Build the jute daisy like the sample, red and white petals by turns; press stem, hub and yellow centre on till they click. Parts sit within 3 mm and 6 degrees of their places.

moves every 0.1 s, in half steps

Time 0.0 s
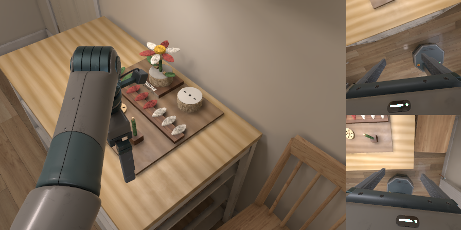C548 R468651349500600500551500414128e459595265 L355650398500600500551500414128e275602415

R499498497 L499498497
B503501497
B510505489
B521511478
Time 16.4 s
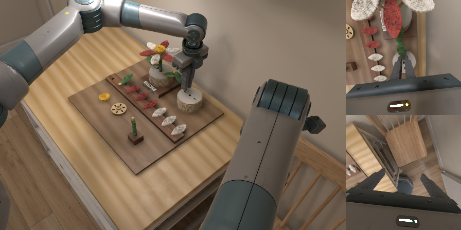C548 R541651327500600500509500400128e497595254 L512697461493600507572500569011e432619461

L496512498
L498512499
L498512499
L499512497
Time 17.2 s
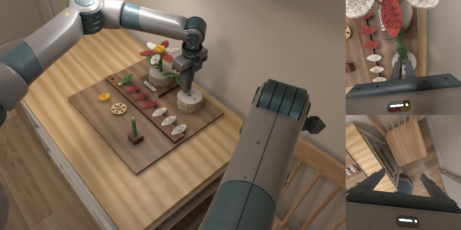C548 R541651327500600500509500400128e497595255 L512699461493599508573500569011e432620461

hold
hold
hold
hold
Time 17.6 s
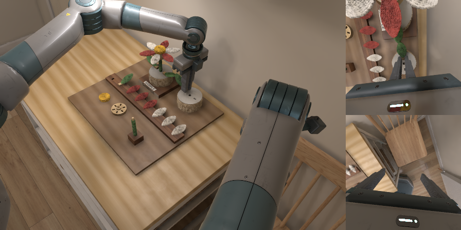C548 R541651327500600500509500400128e497595255 L513699461493599507572500569011e432620461

L497492497499500497500
L497486497
L499480497
L499478497
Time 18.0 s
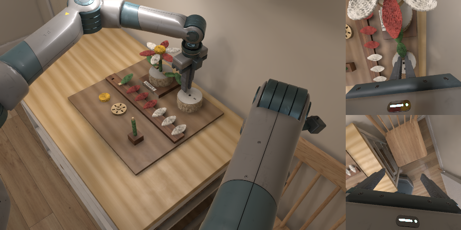C548 R541651327500600500509500400128e497595255 L512697461494600507572500569011e431620461

hold
L499490497
hold
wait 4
L497500497
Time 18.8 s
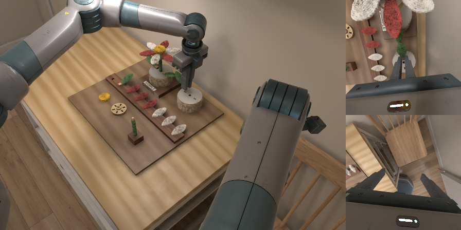C548 R541651327500600500509500400128e497595254 L513696461494600507572500569011e431619461

L499504497
L499508497501500503500
L499510497
L499512497
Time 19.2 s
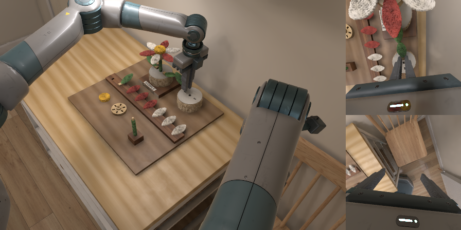C548 R541651327500600500509500400128e497595254 L513697460493600507572500569011e432620461

L497512497
L497512497
L497512497
L499514497
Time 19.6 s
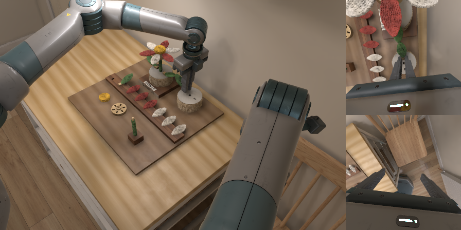C548 R541651327500600500509500400128e497595254 L513699460493599507572500569011e433621461

L499498497
hold
hold
hold
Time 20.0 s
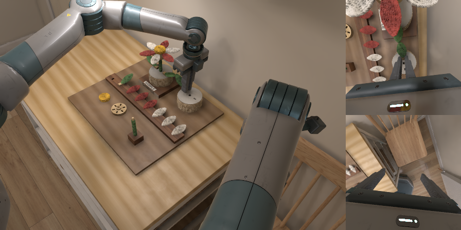C548 R541651327500600500509500400128e497595255 L513699460492599507572501569011e433621461

hold
hold
L498492499
L498486499
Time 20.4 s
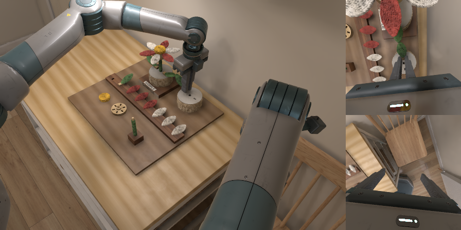C548 R541651327500600500509500400128e497595255 L513699460493599507572500569011e433621461

L496480498
L496478498
L496482498
hold
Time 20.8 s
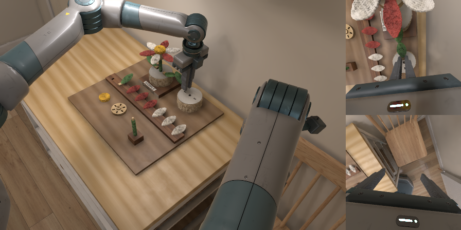C548 R541651327500600500509500400128e497595254 L512696460493599507572500569011e432620461

hold
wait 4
L496496498
hold
hold
